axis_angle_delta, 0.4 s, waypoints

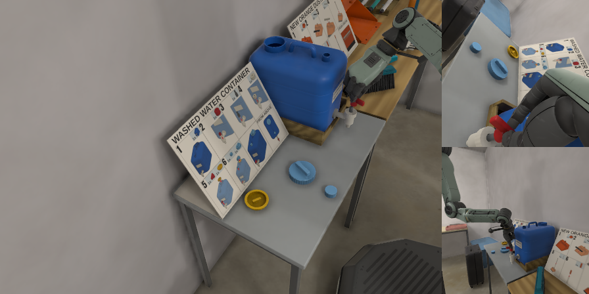R 485 -91 162, 25 1 -97, 7 100 3, 0, tips 21 42 148, 23 66 150, 8 54 76, -13 51 67. Camera -21 787 935, 59 -38 -71, -62 -77 -10

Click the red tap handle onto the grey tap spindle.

position: 0.1 0.0 -0.1; rotation: 0.73 0.44 -0.52 0.2; thumb: 0.3 1.2 -0.4; index: 0.2 -1.2 -0.4; middle: 0.0 0.0 0.0; ring: 0.0 0.0 0.0
